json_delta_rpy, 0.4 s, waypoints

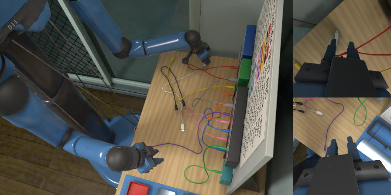R 427 -184 244, 34 34 -88, 72 -70 0, 28. L 508 406 84, 27 23 -94, 66 -75 1, 31. Base. Camera 599 -380 1156, -27 41 -87, 95 28 -16

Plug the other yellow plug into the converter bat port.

{"right": {"position": {"x": -0.1, "y": -0.1, "z": -0.1}}, "left": {"position": {"x": -4.6, "y": 16.6, "z": -53.1}, "rotation": {"roll": 0.0, "pitch": 1.0, "yaw": 6.1}}, "base": {"forward": 0.1, "left": 0.0, "turn_left": 0.0}}
